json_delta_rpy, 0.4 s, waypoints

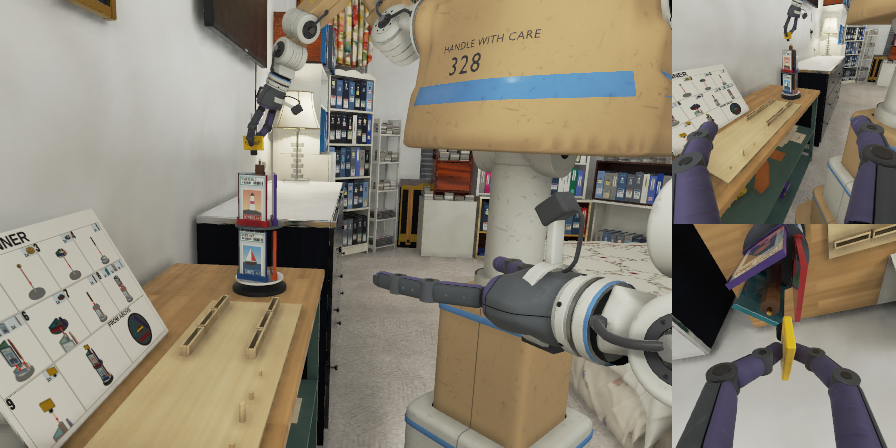R 128 -680 1207, 21 -36 -91, 86 50 0, 1, tips 0 -7 145, 0 11 146. L 381 135 1091, -26 -96 -7, -97 26 1, 126, tips 0 75 146, 0 -74 147. Base. Camera 769 410 1223, -64 -75 -18, -76 64 3

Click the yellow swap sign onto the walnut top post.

{"right": {"position": {"x": -13.0, "y": -1.6, "z": -2.3}, "rotation": {"roll": 0.6, "pitch": -2.5, "yaw": 1.3}, "grip": 0.00, "thumb": {"thumb_x": 0.0, "thumb_y": 29.4, "thumb_z": -19.5}, "index": {"index_x": 0.0, "index_y": -44.4, "index_z": -34.5}}, "left": {"position": {"x": 0.7, "y": 0.6, "z": -0.5}, "rotation": {"roll": -0.1, "pitch": 0.1, "yaw": 0.0}}, "base": {"forward": -0.1, "left": 0.0, "turn_left": 0.0}}
